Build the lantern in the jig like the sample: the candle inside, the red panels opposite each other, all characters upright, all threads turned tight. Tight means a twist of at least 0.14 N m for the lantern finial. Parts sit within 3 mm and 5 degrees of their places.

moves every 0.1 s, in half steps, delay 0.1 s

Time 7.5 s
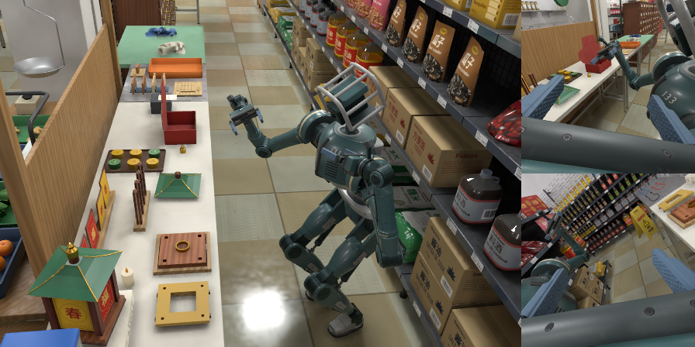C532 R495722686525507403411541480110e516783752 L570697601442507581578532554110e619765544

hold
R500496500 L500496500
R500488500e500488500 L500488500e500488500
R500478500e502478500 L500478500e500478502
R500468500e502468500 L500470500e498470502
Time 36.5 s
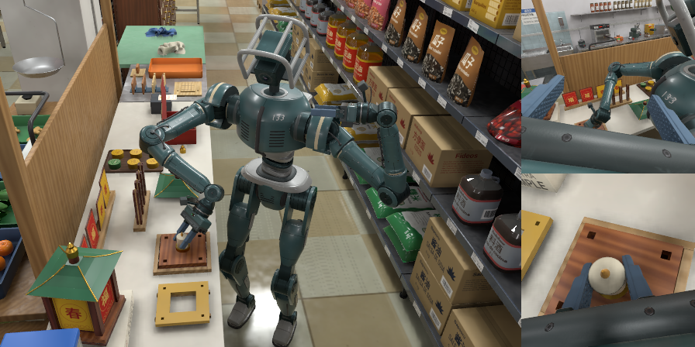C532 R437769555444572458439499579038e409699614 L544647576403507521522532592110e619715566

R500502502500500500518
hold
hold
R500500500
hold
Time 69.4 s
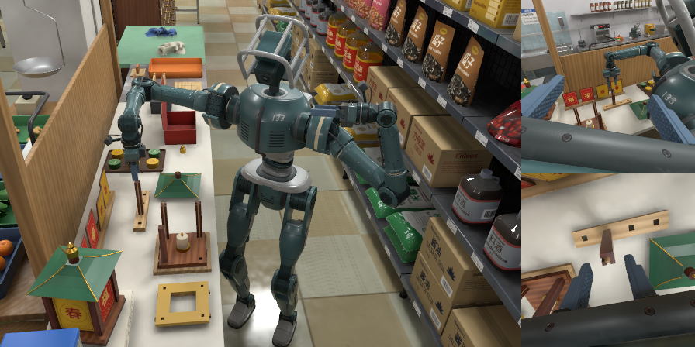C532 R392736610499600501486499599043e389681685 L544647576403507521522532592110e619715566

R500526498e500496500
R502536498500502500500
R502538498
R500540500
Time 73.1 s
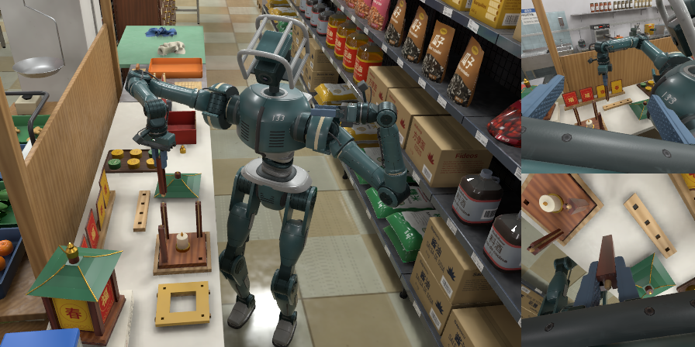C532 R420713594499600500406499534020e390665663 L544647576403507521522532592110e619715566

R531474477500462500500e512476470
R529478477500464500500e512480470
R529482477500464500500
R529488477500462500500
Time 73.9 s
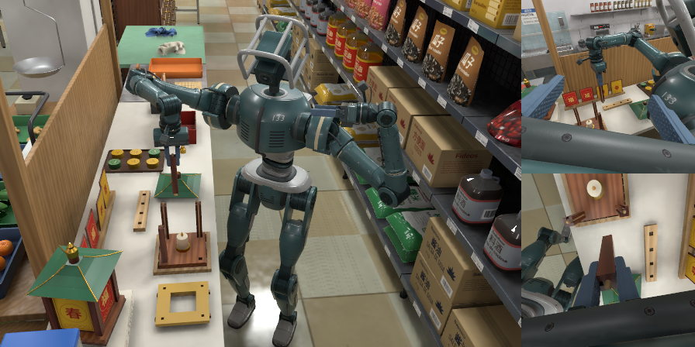C532 R433706583499600500403499478020e395659648 L544647576403507521522532592110e619715566

R524512470500462500500
R524516470500464500500
R523520468500464500500e513502464
R521526467500464500500e513506464
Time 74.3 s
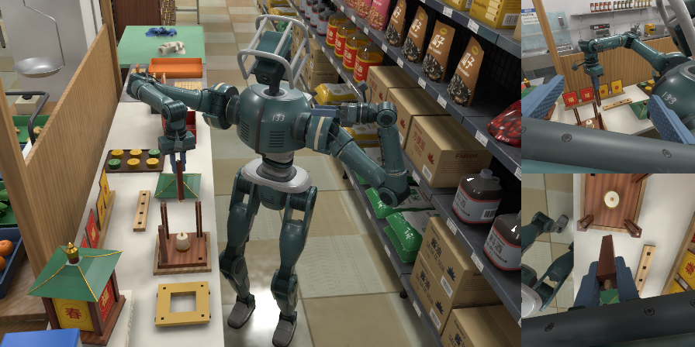C532 R438708576499600500413500451020e398660640 L544647576403507521522532592110e619715566

R519530465500462500500e513512464
R519532465500462500500e513516464
R519534465498462500500e515516462
R521534465498464500500
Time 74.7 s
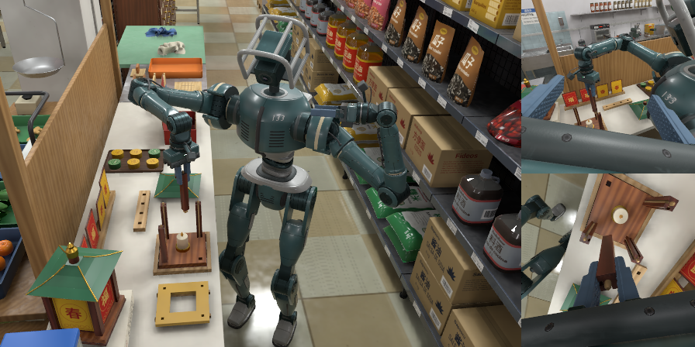C532 R443715569499600501431500428020e401662631 L544647576403507521522532592110e619715566

R519534465500464500500
R519534465500464500500
R519534465500462500500
R519534465500462500500
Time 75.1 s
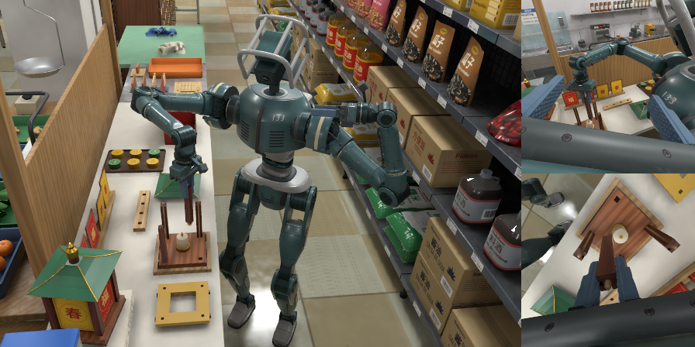C532 R447722561500600501453500411020e404666623 L544647576403507521522532592110e619715566

R521534463498462500500
R519534463498464500500
R519534465500464500500
R519534465500464502500
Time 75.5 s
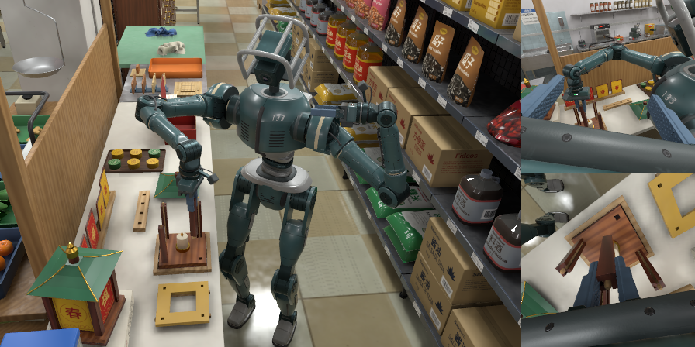C532 R452730553500600500481500402020e409671615 L544647576403507521522532592110e619715566

R519534467500464502500
R516532470500468500500
R512532478498478500500
R507530487498488500500
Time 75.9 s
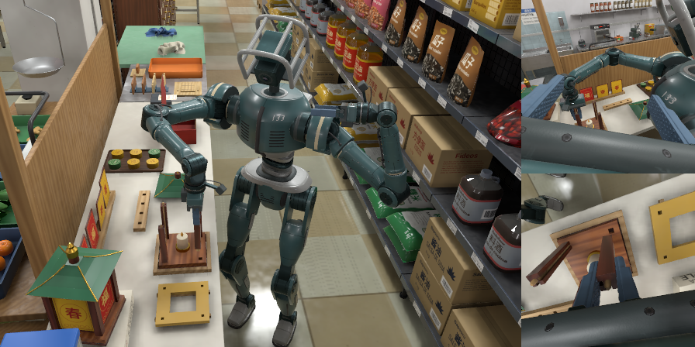C532 R456738546499600501507501400020e415676609 L544647576403507521522532592110e619715566

R501518496500494500500
R500506500
hold
hold
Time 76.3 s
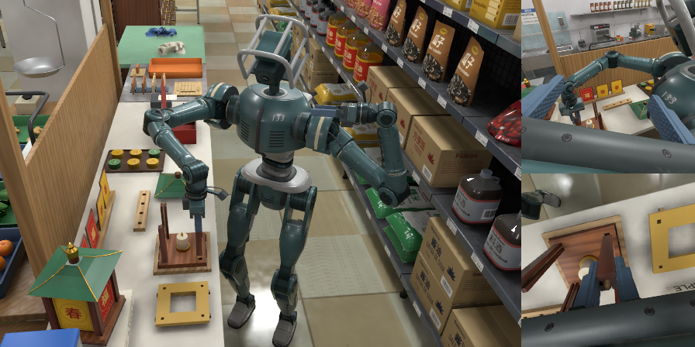C532 R457742545499600500514501401020e416678607 L544647576403507521522532592110e619715566

hold
R502504500
R504508501
R504510503
R502510502
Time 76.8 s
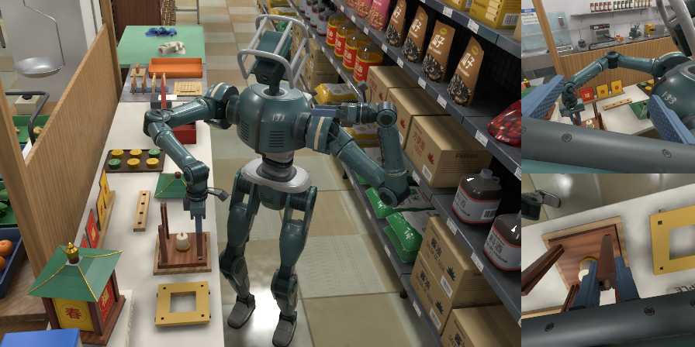C532 R457743545499600500513501401020e416679607 L544647576403507521522532592110e619715566

R500512500
R500512500
R500512500
R500510500
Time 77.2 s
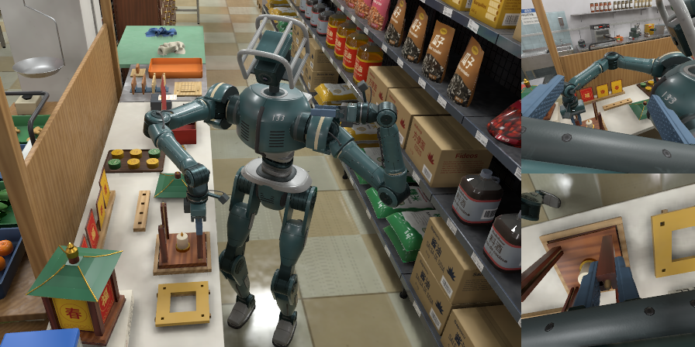C532 R458746545499600501513501401020e416680607 L544647576403507521522532592110e619715566

R500510500
R500510500
R500508500
hold
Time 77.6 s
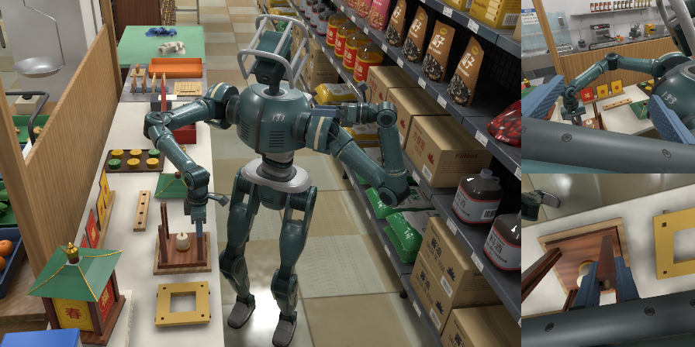C532 R458748545499600500513501401020e416681607 L544647576403507521522532592110e619715566

hold
R500504500500500500518
hold
hold
hold
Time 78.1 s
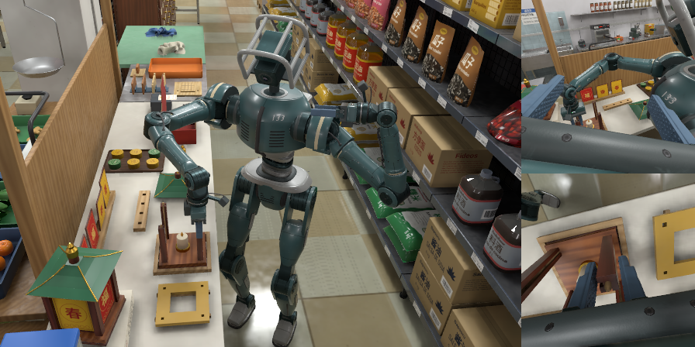C532 R458748545499600501513501401033e416681607 L544647576403507521522532592110e619715566

hold
R500486500
R498470500e502478500
R492450500500504498500
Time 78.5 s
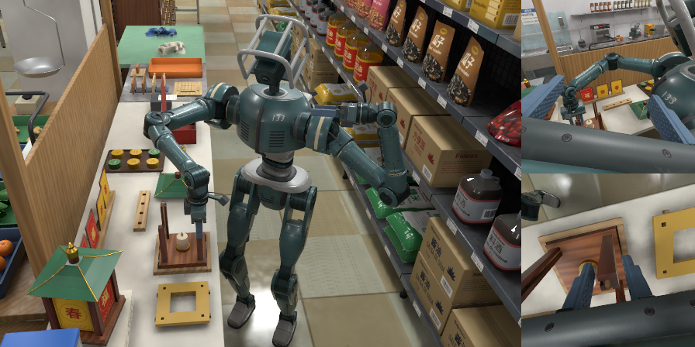C532 R458746545499600501513501401038e416681607 L544647576403507521522532592110e619715566

R482436499499510496500
R464440497500520492500
R448454496501528486496
R440466495499532485500
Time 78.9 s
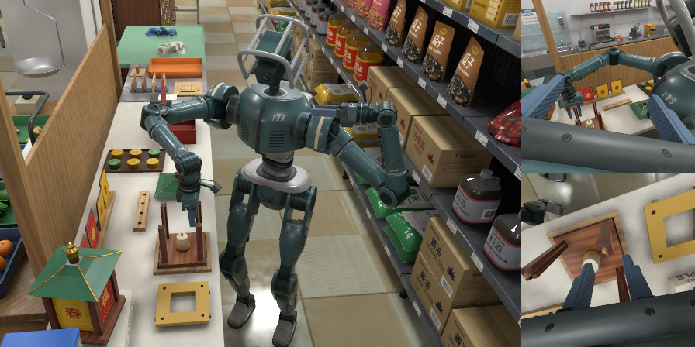C532 R452734544504600500502500400038e414675610 L544647576403507521522532592110e619715566

R438474494497532485500
R438480494497532485500
R434486493494534487500
R434492493492532486500
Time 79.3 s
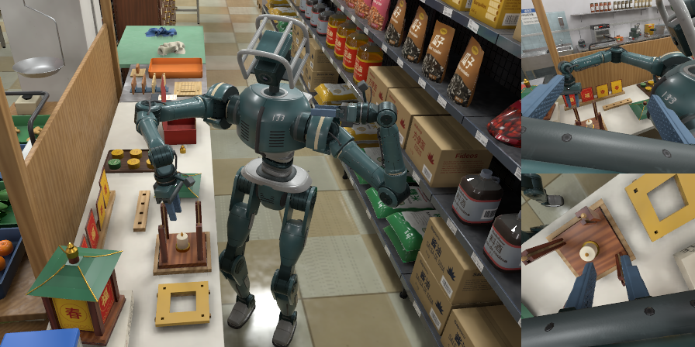C532 R438729543515599496477499403034e407675617 L544647576403507521522532592110e619715566

R432496493492532486500
R432498491492532488500
R430498493490532488500
R430498493490532488500
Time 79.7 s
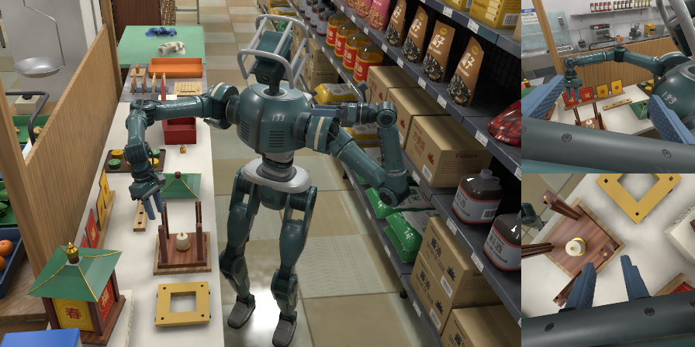C532 R423728541522596485454497411034e401677624 L544647576403507521522532592110e619715566

R430500493490532488500
R429500490490532488500
R429498490490534488500
R431498491492532488500
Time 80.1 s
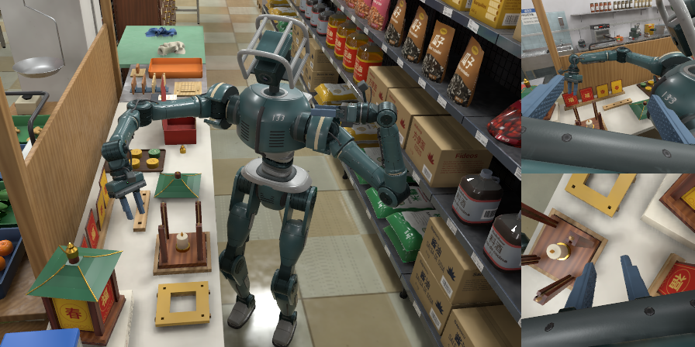C532 R407728540526592472433496426034e397681630 L544647576403507521522532592110e619715566

R428500492492532488500
R428504492490532490500e491506515
R428508492488534489500
R432512491487534491500
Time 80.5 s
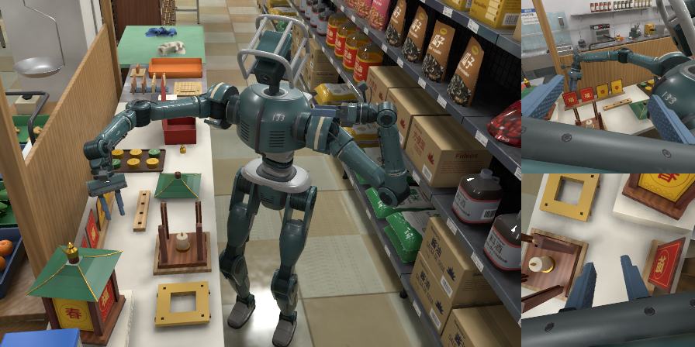C532 R392728538525588459417498445034e395683633 L544647576403507521522532592110e619715566

R434522491487532493500
R434530491487532493500
R436534492487534493500
R441538491487532495500
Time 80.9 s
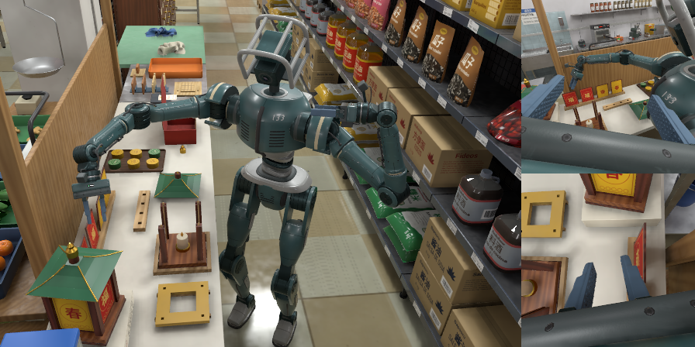C532 R377733536518582445405500468034e393687637 L544647576403507521522532592110e619715566

R445540489486528497500
R462538485490520498500
R483532480496512499500
R497520483
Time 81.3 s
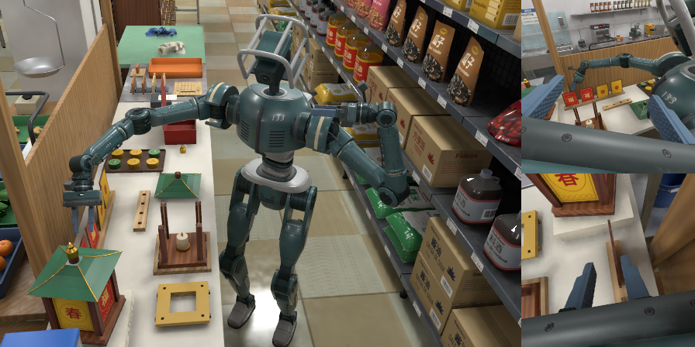C532 R367742533510577436401500485034e393692637 L544647576403507521522532592110e619715566

R500508492
hold
hold
R501512494
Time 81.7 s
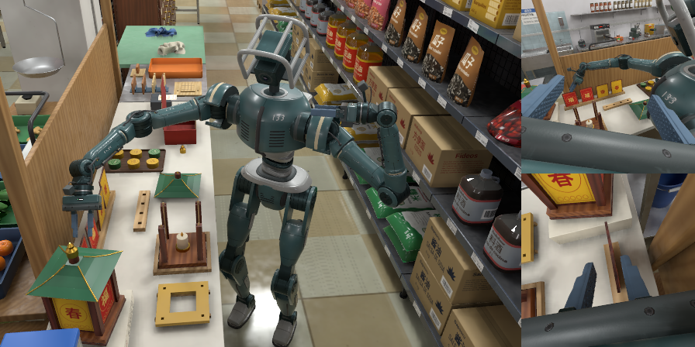C532 R367744531509577436401500486034e394694634 L544647576403507521522532592110e619715566

R502524488498500502500
R503532482
R501534484
R501532484
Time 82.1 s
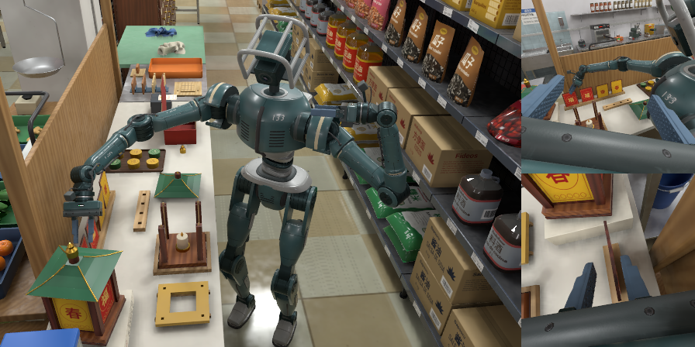C532 R368749528508576435401499486034e396696632 L544647576403507521522532592110e619715566

R500526488
R501514494
hold
hold
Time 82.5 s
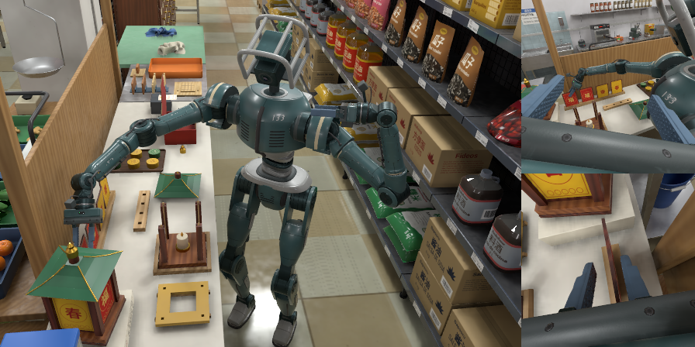C532 R368753526508576435401499486034e399699627 L544647576403507521522532592110e619715566

R500500500500500500467
hold
hold
hold
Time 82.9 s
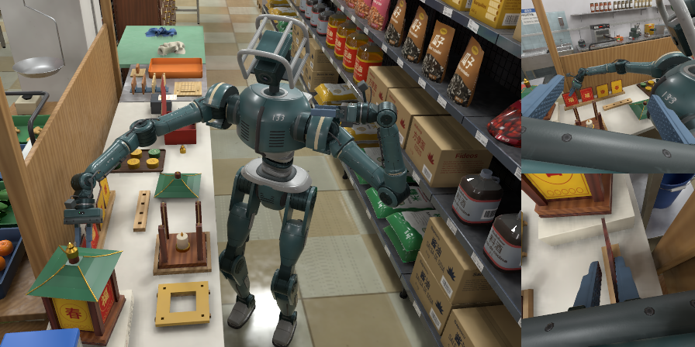C532 R368753526508576435401499486015e399699627 L544647576403507521522532592110e619715566

hold
hold
R500498500
R500484500
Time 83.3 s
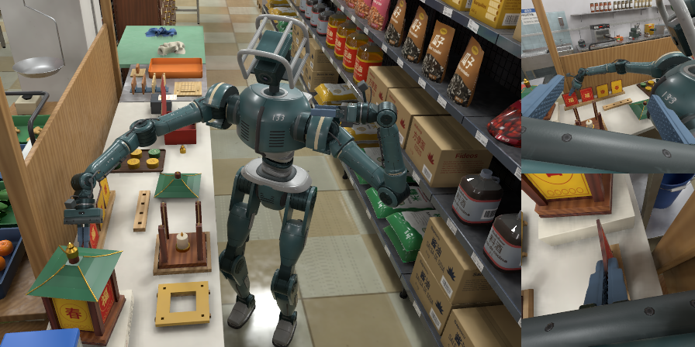C532 R368753526508576435401499486003e399699627 L544647576403507521522532592110e619715566

R502468502
R509456506
R518448510
R539440518
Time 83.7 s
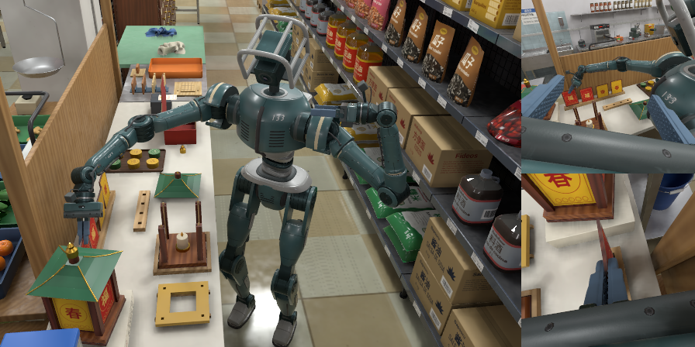C532 R369746527508576435401499487003e397696630 L544647576403507521522532592110e619715566

R555438529
R565434533e474452560 Le500498500
R569430534
R569430534
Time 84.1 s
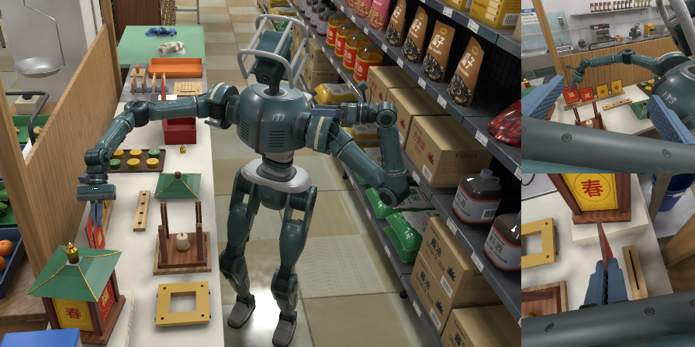C532 R381732533507576435401498487003e391687642 L544647576403507521522532592110e619715566

R569430534
R569430534
R569430534
R569428534
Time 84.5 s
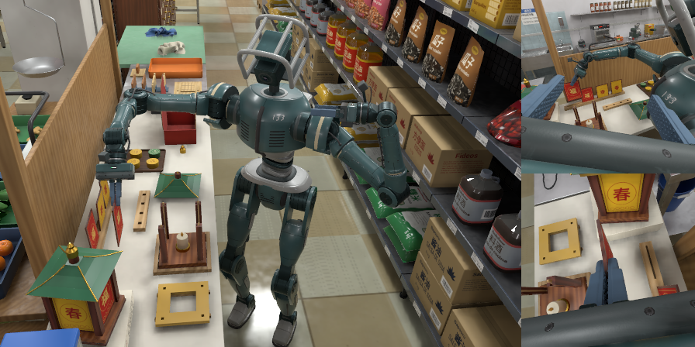C532 R396716541507576435401498487003e389679651 L544647576403507521522532592110e619715566

R569432534
R574442537
R578458539e502474519
R582480540e503476517
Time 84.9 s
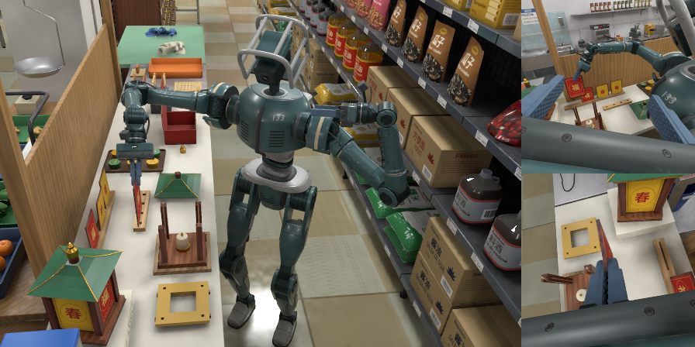C532 R411702549507576435401498487003e389673656 L544647576403507521522532592110e619715566

R576498537e502488511
R550514524
R524522511
R509518504
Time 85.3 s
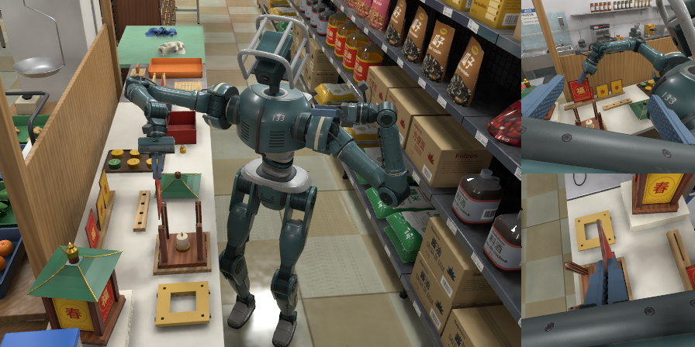C532 R425703555507576435401498487003e389670659 L544647576403507521522532592110e619715566

hold
hold
hold
R498502500
R498506500
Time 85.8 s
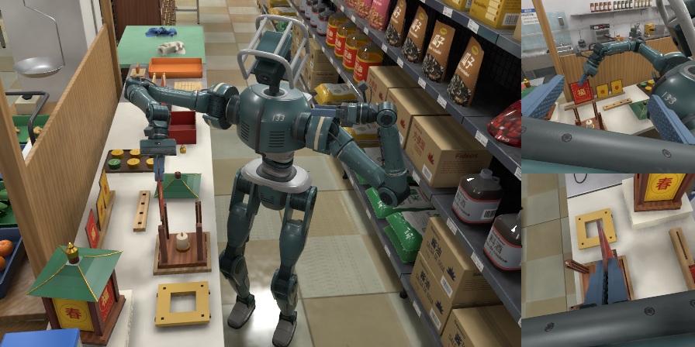C532 R426704556507576435401498487003e389671659 L544647576403507521522532592110e619715566

R498510500
R500512500
R500512500
R500512500
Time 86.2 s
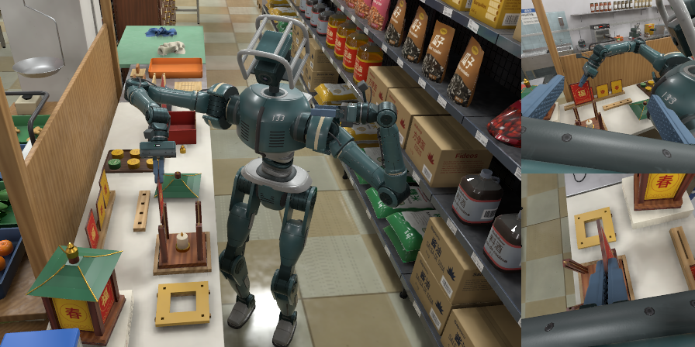C532 R425706556507576435401498487003e389672659 L544647576403507521522532592110e619715566

R500510500
R500510500
R500512500
R500510500
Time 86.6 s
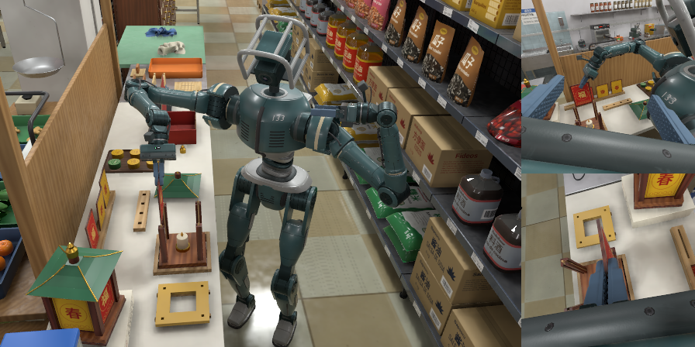C532 R425709556507576435401498487003e388673659 L544647576403507521522532592110e619715566

R500506500
hold
hold
R500502500
R500516500
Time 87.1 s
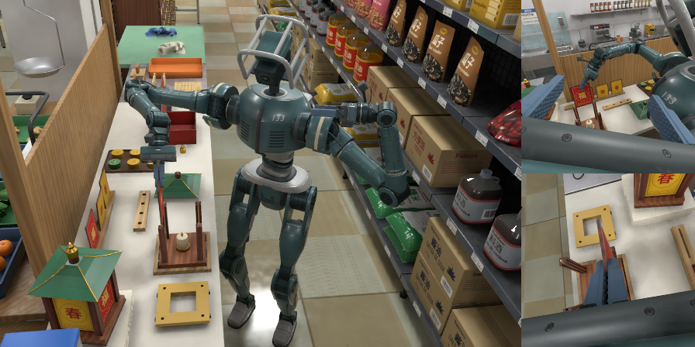C532 R425710556507576435401498487003e388673659 L544647576403507521522532592110e619715566

R500532500
R500548500
R500558500
R500564500
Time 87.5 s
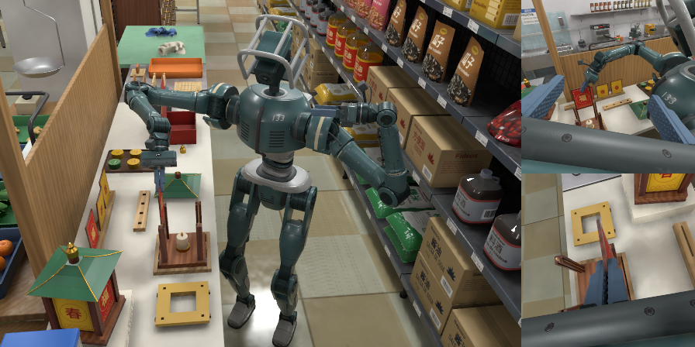C532 R425716556507576435401498487003e388676659 L544647576403507521522532592110e619715566

R500566500e499516494
R500564500
R500562500500498500500
R500560502
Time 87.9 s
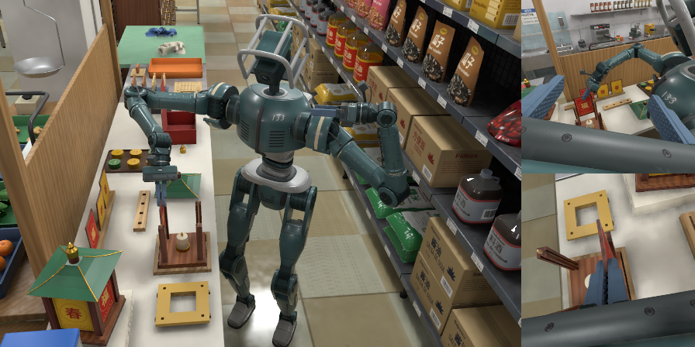C532 R425731555507575435401498487003e387680658 L544647576403507521522532592110e619715566

R500554502
R502540500
R500526500
R500520500502500500500
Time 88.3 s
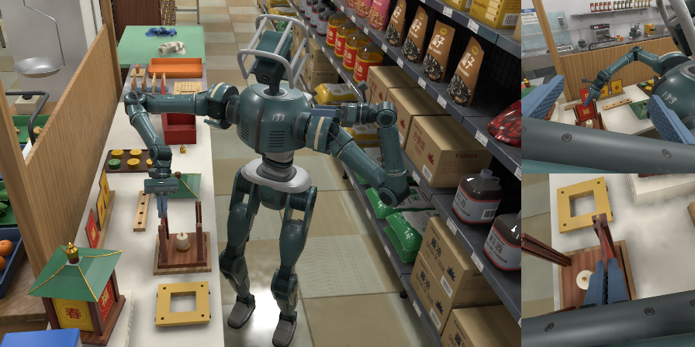C532 R426742556508575435401498486003e387685657 L544647576403507521522532592110e619715566

R500516500
R500510500
hold
hold
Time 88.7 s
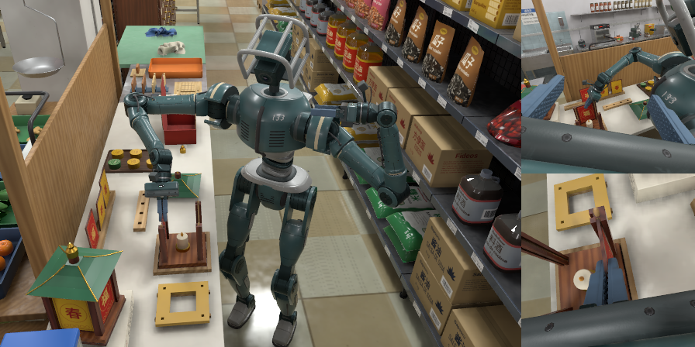C532 R426745556508576435401498486003e387686657 L544647576403507521522532592110e619715566

hold
R500504500502500500517
hold
hold
hold
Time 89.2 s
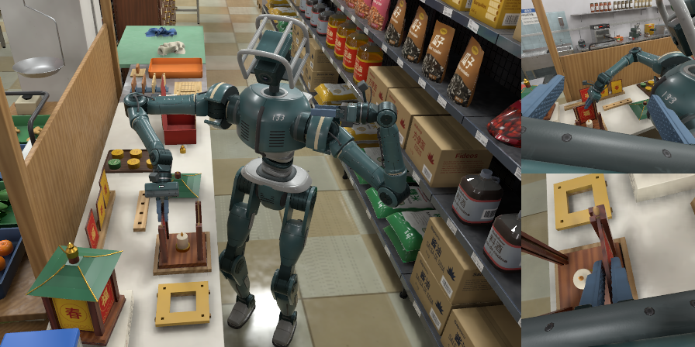C532 R426746556508576435401498486015e387686657 L544647576403507521522532592110e619715566

hold
hold
R499492506
R497476514
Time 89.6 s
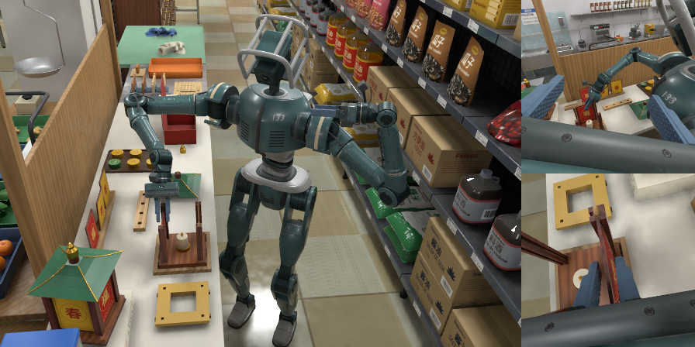C532 R426746556508576436401498486020e387686656 L544647576403507521522532592110e619715566

R497454518500500500514e497478526
R499428516e499470524
R481424513e498474532
R447442512e498488542
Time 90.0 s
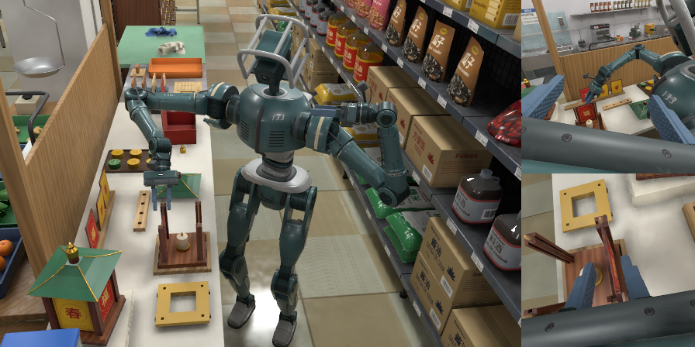C532 R425734559508576436401498486034e387682661 L544647576403507521522532592110e619715566

R416466512e499498547
R402486512500500498500e500506541
R398496513e501508535
R395500514e502506531
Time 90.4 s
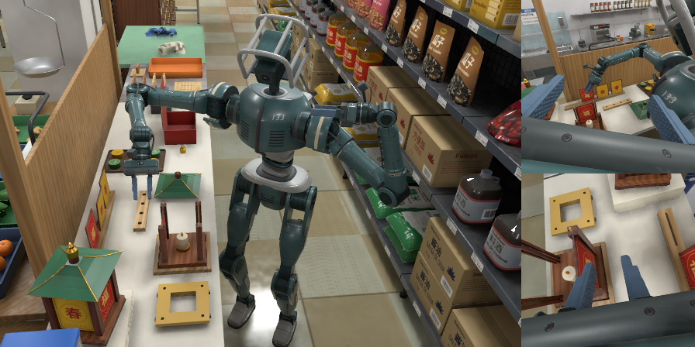C532 R406727562509576436401499486034e387681670 L544647576403507521522532592110e618715566

R395504514
R398510513
R400522513
R402534514502502502500
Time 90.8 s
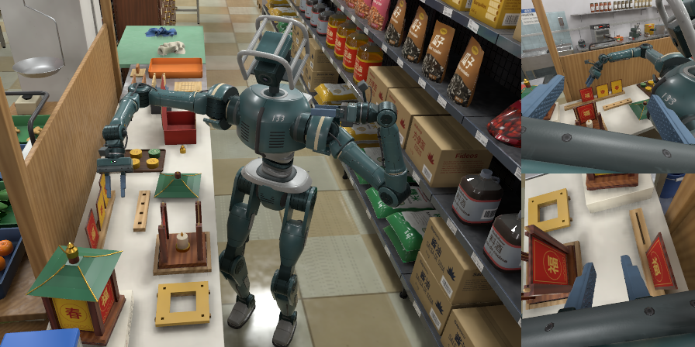C532 R384729565509576436401500486034e387683675 L544647576403507521522532592110e619715566

R408544511
R422550505
R443548497
R472538486
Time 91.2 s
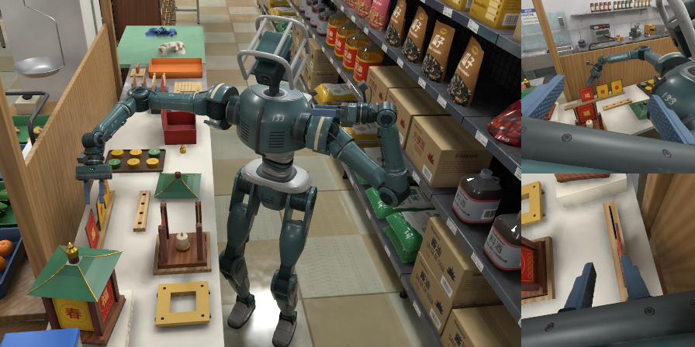C532 R365739567508577437401500486034e387686673 L544647576403507521522532592110e619715566

R493524484
hold
hold
hold
